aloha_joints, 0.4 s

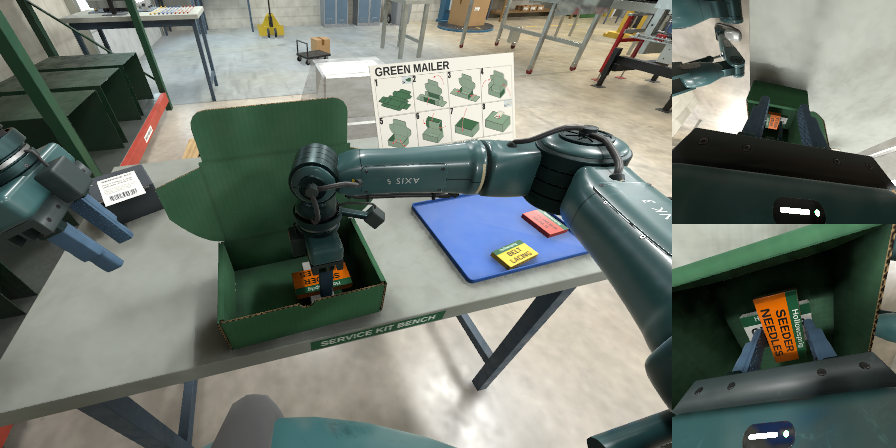R joints 85 27 -93 101 -95 86 -18, 436 -75 835, -1 -1 -100, -100 -3 1, 54. L joints 93 57 -77 108 -72 87 -36, 432 190 978, 1 -34 -94, 100 1 0, 40. Torso joints 314. Base. Camera 111 -20 1250, 73 -18 -66, -24 -97 0
[1.615, 0.992, -1.352, 1.886, -1.263, 1.525, -0.630, 0.37, 1.492, 0.480, -1.621, 1.757, -1.652, 1.508, -0.315, 0.49, 0.314, 0.000, 0.000, 0.000]

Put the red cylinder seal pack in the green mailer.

[1.616, 0.992, -1.352, 1.885, -1.262, 1.525, -0.629, 0.37, 1.507, 0.479, -1.640, 1.758, -1.642, 1.492, -0.311, 0.58, 0.314, 0.000, 0.000, 0.000]
